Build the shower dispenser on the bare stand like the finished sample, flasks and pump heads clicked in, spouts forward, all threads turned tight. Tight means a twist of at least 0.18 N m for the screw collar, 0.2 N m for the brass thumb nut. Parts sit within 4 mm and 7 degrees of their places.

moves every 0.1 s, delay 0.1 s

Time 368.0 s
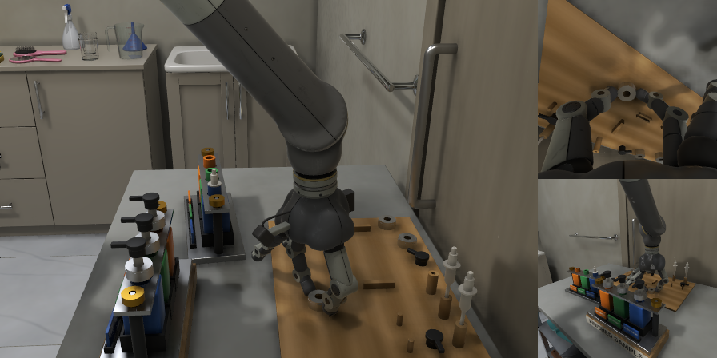C525 R519624418506600503447500585030t500471676i530624657m500524679r470625656e443487410

R497469503500498500500t500514495i500493506m500478491r500493506
R493455508500496500500t500515494i500493506m500477490r500493506
R482449520500490500500t500516495i500492506m500477491r500492506e472466508
R471448532500483501500i500492506r500492506e465463511
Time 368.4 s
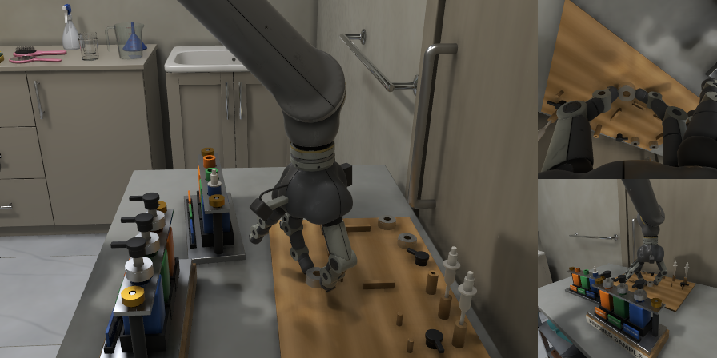C525 R518612420506600504445500583027t500473676i530619662m500523678r470619662e437480411

R464450541500478501500i500492506m500477491r500492506
R460455544500476501500i500492505r500492505
R458468545500475501500i500492505r500492505
R458482545500474501500i500492505r500492505
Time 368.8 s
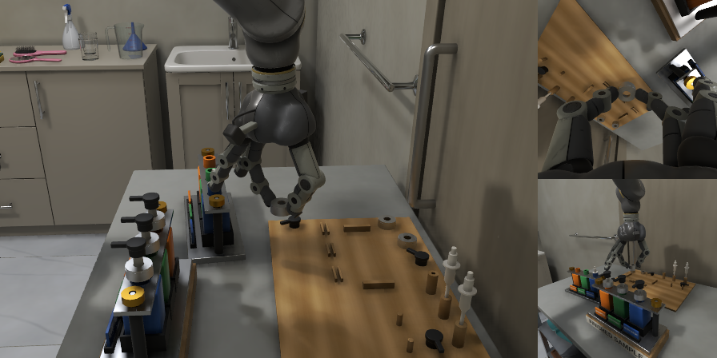C525 R503590436505600506422500563026t500473676i530610669m500523677r470610669e420464415

R459493546500475501500i500492504r500492505
R461498544500476501500
R466500537500479501500
R473501529500484501500i500495502r500499500
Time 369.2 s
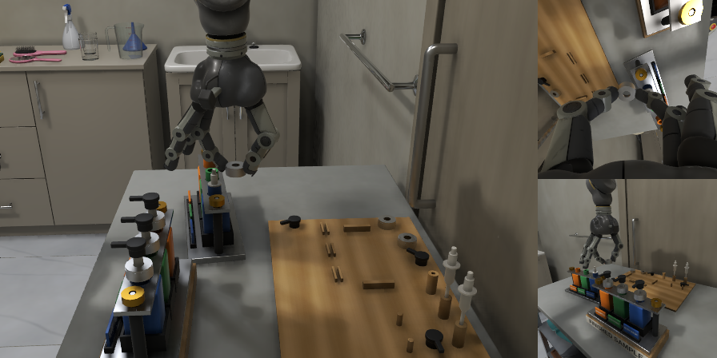C525 R485585456503600506404501529026t500473676i530599674m500523677r470600674e410458419

R484502518500490501500
R492503509501495501500
R497503503r500497501
R499502501
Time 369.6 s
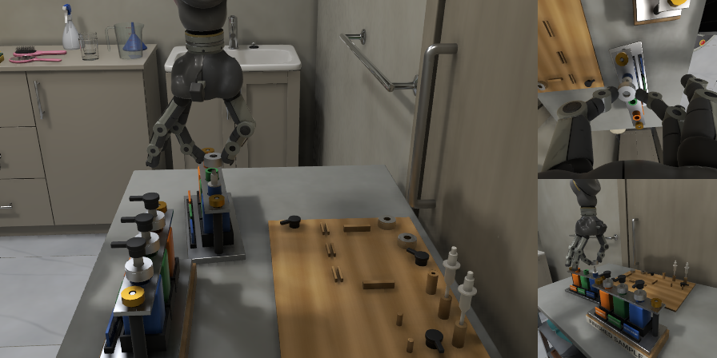C525 R477586465501600506401500512026t500473676i530595676m500523677r470599675e408457421

hold
Rr500497501
hold
hold
hold
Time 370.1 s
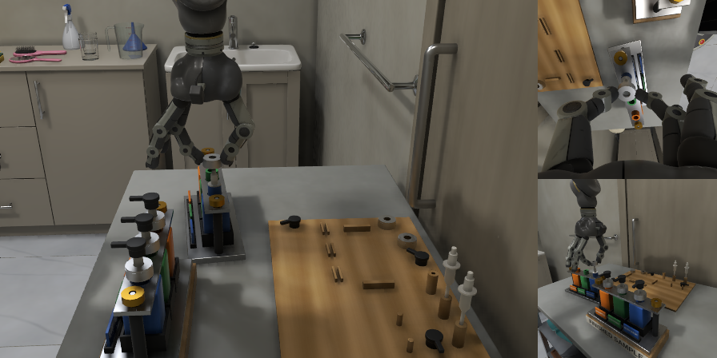C525 R477587465500600507401500512026t500473676i530595676m500523677r470594676e409457421

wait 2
R500506500500500499500
R501513500
R501516500500500499500
R500515500
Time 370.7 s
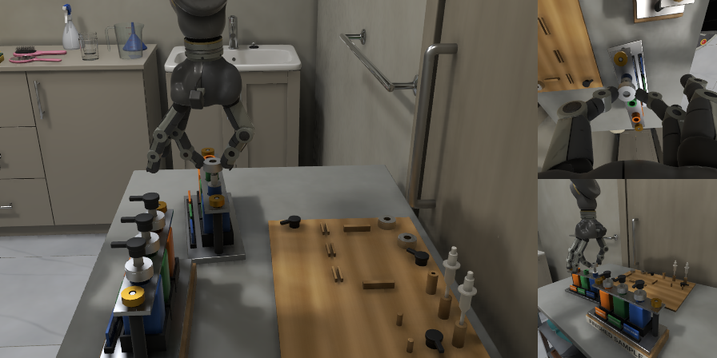C525 R477589465501600507401500512026t500473676i530595676m500523677r470594676e410458421

R499512500
R500509500
R500507499
R500504499
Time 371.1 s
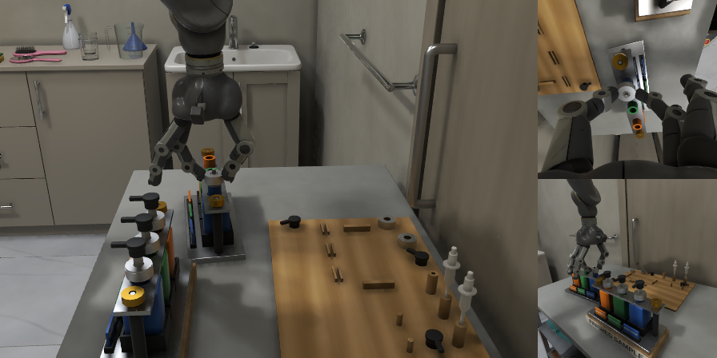C525 R477595465502600507401501512026t500473676i530595676m500523677r470594676e413460422

hold
R500500500
hold
hold
R500502500
